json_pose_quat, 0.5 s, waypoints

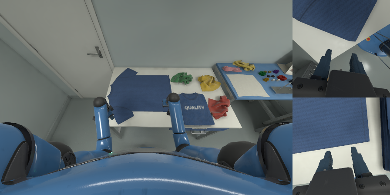R 500 -177 925, 26 0 -97, 0 -100 0, 44. L 407 292 923, 0 0 -100, -73 -68 0, 44. Base. Head 0 57. Camera 100 0 1681, 54 0 -84, 0 -100 0
{"right": {"position": [0.500, -0.177, 0.925], "rotation": [0.001, -0.992, 0.002, -0.130], "gripper": 0.044}, "left": {"position": [0.407, 0.292, 0.923], "rotation": [0.000, 0.916, -0.401, 0.002], "gripper": 0.044}, "base": [0.000, 0.000, 0.000], "head": [0.000, 1.000]}

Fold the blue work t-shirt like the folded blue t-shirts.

{"right": {"position": [0.519, -0.240, 0.884], "rotation": [0.000, -0.973, 0.006, -0.229]}, "left": {"position": [0.407, 0.247, 0.874], "rotation": [0.001, 0.757, -0.654, 0.001]}, "head": [0.003, 1.000]}
